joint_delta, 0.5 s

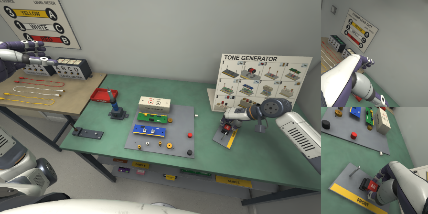R joints 31 50 -35 97 77 -69 -37, 522 -256 880, -2 -6 -100, 46 89 -6, 11, tips 16 27 124, 15 63 125, 7 45 62, -10 43 56, -22 42 51. L joints 17 33 46 140 53 -94 77, 442 400 1248, 76 -56 -33, -61 -79 -6, 96, tips 15 12 123, 21 -106 124, 4 -106 125, -13 -107 122, -28 -104 102. Torso joints 739. Base. Camera 125 12 1446, 64 10 -76, 15 -99 0

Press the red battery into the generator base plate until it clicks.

R473507518498525533471489t501520494i503482494m500500500r500500500l501499500 L501501497500498500501500 B500500500
